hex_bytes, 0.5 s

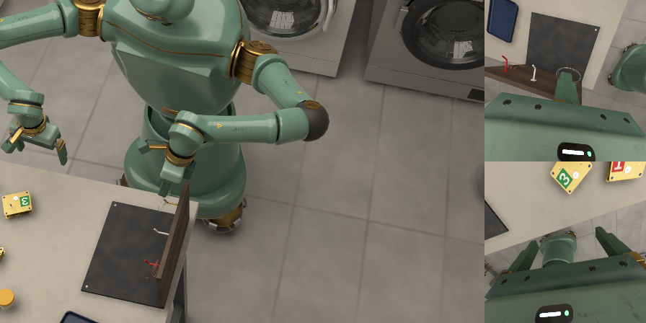R -424 1533 986, 0 100 0, -95 0 32, 110. L -102 1460 843, -29 94 -20, 16 26 95, 0. Camera 1659, 5 84 54, 100 -6 0

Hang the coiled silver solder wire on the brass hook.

80080080080080080000071B83A8BB7FB7ED7A5FED
